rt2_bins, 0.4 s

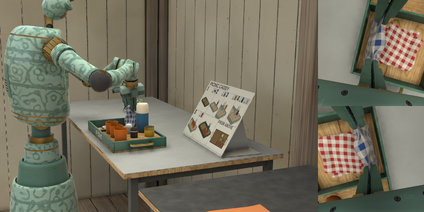R 423 -257 129, 13 18 -97, 99 0 13, 3. L 419 -160 130, 13 -27 -95, -99 -5 -12, 3. Base. Camera -256 -2318 556, 36 91 -19, 93 -37 0

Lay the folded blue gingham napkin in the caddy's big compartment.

0 113 128 119 128 119 127 245 113 128 119 128 119 131 251 128 128 128
